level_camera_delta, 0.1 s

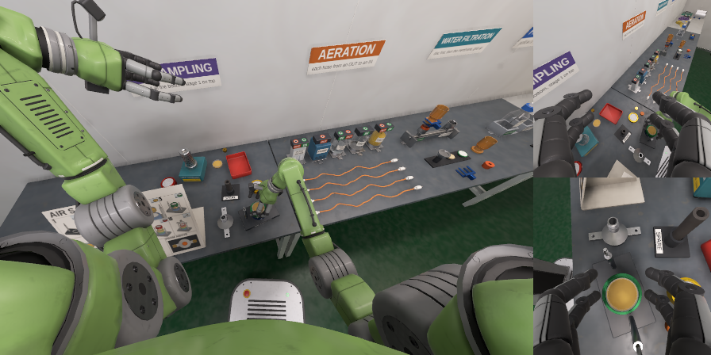R -48 678 334, -50 87 -6, -14 0 99, 66, tips 18 -42 147, 18 41 147, -18 41 147, -18 -41 147. L -235 210 418, 56 57 60, 73 0 -68, 85, tips 18 50 147, 18 -50 147, -18 -50 147, -18 50 147. Base. Camera 780, 0 82 57, 100 0 0

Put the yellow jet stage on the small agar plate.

R500472507499504503504t500497500i500503500m500503500r500497500 L500500500500500500501t500500500i500500500m500500500r500501500 B500500500
